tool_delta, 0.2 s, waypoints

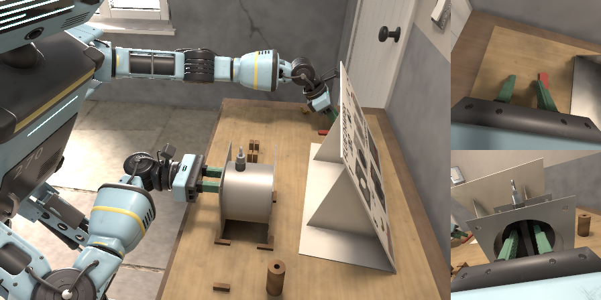R 12 518 596, 99 0 -15, -15 0 -99, 34. L 354 603 979, 62 77 -12, -17 -2 -99, 41. Base. Camera 637, -1 59 81, 100 1 0

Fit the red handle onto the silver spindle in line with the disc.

R499500503500500500500 L497500507501499501500 B500500500
